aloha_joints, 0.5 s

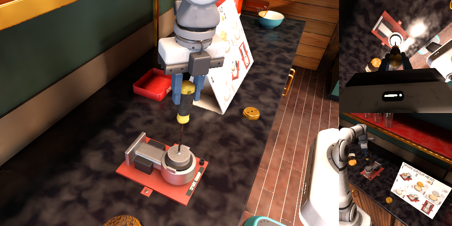R joints -31 12 98 -2 69 -105, 480 246 1192, 5 -2 -100, -68 -73 -2, 31. Torso joints 547. Base. Camera 319 640 1506, 34 -68 -65, -88 -47 2
[-0.548, 0.206, 1.703, -0.042, 1.204, -1.827, 0.28, 0.547, 0.000, 0.000, 0.000]

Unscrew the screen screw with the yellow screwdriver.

[-0.543, 0.229, 1.670, -0.034, 1.243, -0.679, 0.00, 0.547, 0.000, 0.000, 0.000]
